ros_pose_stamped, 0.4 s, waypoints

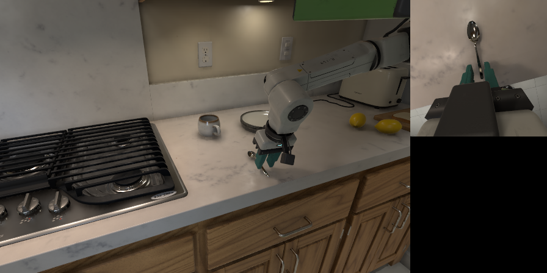R 732 27 33, 37 -5 -93, -14 -99 0, 27. Camera 262 389 401, 84 -31 -44, -36 -93 -2
pose: {position: {x: 0.7320, y: 0.0274, z: 0.0329}, orientation: {x: 0.979, y: -0.067, z: 0.190, w: 0.011}}
gripper: {position: 0.0270}

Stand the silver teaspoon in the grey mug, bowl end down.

pose: {position: {x: 0.7321, y: 0.0271, z: 0.0114}, orientation: {x: 0.980, y: -0.061, z: 0.190, w: 0.015}}
gripper: {position: 0.0252}
